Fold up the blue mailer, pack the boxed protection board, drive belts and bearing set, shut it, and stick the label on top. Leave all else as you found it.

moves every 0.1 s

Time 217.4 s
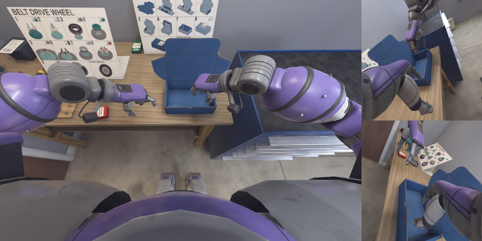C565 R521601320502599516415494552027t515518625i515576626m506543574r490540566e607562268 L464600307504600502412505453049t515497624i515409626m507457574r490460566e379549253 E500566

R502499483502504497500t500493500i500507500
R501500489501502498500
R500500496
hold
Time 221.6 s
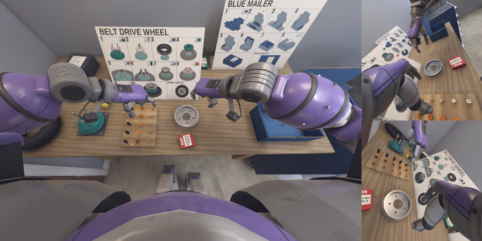C565 R521601316505598517416495554037t515511625i515583626m506543574r490540566e608563266 L464601307504600502412505453050t515498624i515409626m507457574r490460566e380550253 E500566

B508524500
B508521500
B507519500
B505517500
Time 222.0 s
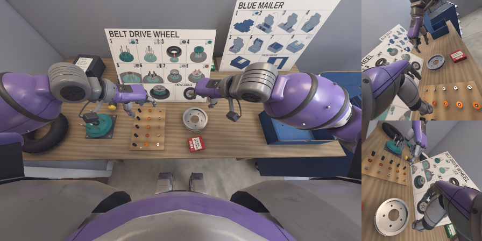C565 R521601316505598517416495554037t515511625i515583626m506543574r490540566e608563266 L464601307504600502412505453050t515498624i515409626m507457574r490460566e380550253 E500566

B504515500
R500500499 B504511500
B503508500
B502506500
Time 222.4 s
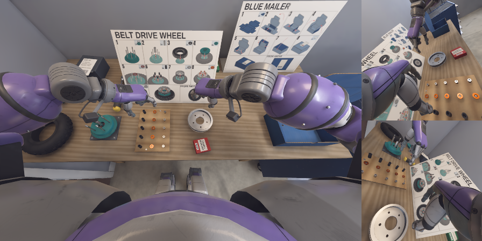C565 R521601316505598517416495554037t515511625i515583626m506543574r490540566e608563266 L464601307505600502412505453050t515498624i515409626m507457574r490460566e380550253 E500566

hold
hold
hold
hold
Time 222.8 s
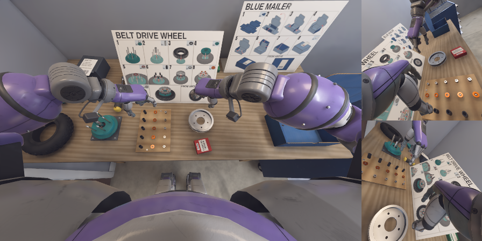C565 R521601316505598517416495554037t515511625i515583626m506543574r490540566e607563266 L464601307504600502412505453050t515498624i515409626m507457574r490460566e380550253 E500566

hold
hold
R520498508505502501500t500499500i500501500
R541497516509503501500t500498500i500502500
